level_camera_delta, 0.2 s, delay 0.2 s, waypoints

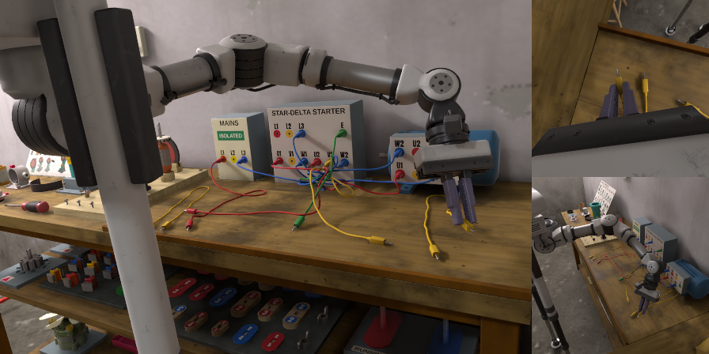R 292 282 668, -1 86 -50, -100 0 3, 10. Base. Camera 343, -3 26 96, 99 11 0

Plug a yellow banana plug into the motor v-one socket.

R488485506500530500490 B500500500
